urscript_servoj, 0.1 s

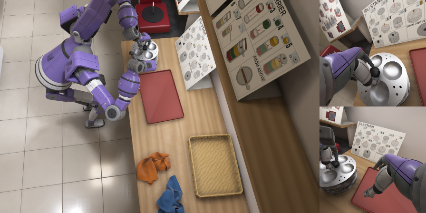R joints 88 63 -20 127 82 -88 57, 471 -195 193, -2 40 -91, 100 5 0, 52, tips 14 1 125, 15 92 126, 6 44 74, -10 40 66. L joints 152 13 -100 108 83 -99 122, 489 -11 158, 1 0 -100, -86 -51 -1, 28, tips 15 -17 124, 16 -76 126, 6 -44 74, -10 -40 66. Torso joints 289. Base. Camera 245 -1101 1551, 16 41 -90, 97 -22 7
servoj([1.5304, 1.1046, -0.3532, 2.2220, 1.4242, -1.5306, 0.9867]) # right
rq_move(117) # right
set_thumb([0.014, 0.001, 0.125]) # right
set_index([0.015, 0.092, 0.126]) # right
set_middle([0.006, 0.044, 0.074]) # right
set_ring([-0.010, 0.040, 0.066]) # right
servoj([2.6596, 0.2243, -1.7404, 1.8884, 1.4468, -1.7320, 2.1255]) # left
rq_move(182) # left
set_thumb([0.015, -0.017, 0.124]) # left
set_index([0.016, -0.076, 0.126]) # left
set_middle([0.006, -0.044, 0.074]) # left
set_ring([-0.010, -0.040, 0.066]) # left
set_torso([0.289])
set_base([0.000, 0.000, 0.0000])

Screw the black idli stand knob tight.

rq_move(118) # right
set_thumb([0.015, 0.002, 0.125]) # right
set_index([0.015, 0.092, 0.125]) # right
servoj([2.6558, 0.2243, -1.7392, 1.8825, 1.4531, -1.7329, 2.1285]) # left
rq_move(200) # left
set_thumb([0.015, -0.022, 0.124]) # left
set_index([0.016, -0.071, 0.126]) # left
set_middle([0.006, -0.044, 0.073]) # left
set_ring([-0.010, -0.040, 0.065]) # left
